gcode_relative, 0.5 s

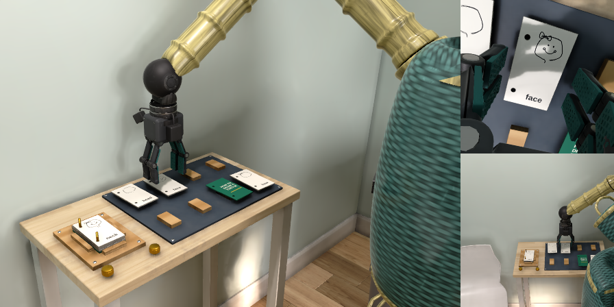R 691 10 51, 0 0 -100, -35 -94 0, 70. Camera 119 872 551, 38 -83 -40, -90 -43 3

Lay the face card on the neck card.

G91 G1 X0.7 Y1.0 Z-21.6
